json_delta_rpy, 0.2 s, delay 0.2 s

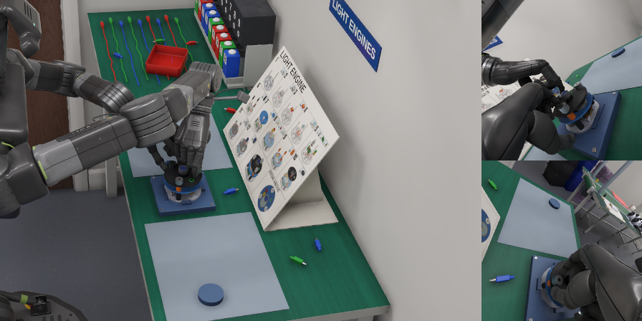R 516 -20 82, 0 0 -100, -42 -91 0, 11, tips 15 28 124, 15 66 125, 6 43 70, -10 40 63, -21 40 57. L 463 25 61, 36 -40 -84, -56 63 -54, 29, tips 15 -16 124, 15 -77 125, 6 -44 74, -10 -40 66, -21 -39 60. Base. Camera 163 -1469 1246, 24 76 -60, 97 -25 8

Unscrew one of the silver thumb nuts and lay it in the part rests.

{"right": {"position": {"x": 0.9, "y": 0.4, "z": 1.0}, "rotation": {"roll": 0.1, "pitch": 0.0, "yaw": -7.1}, "middle": {"middle_x": -0.1, "middle_y": 1.0, "middle_z": 1.4}, "ring": {"ring_x": 0.0, "ring_y": -0.1, "ring_z": 1.3}}, "left": {"grip": 0.28}}
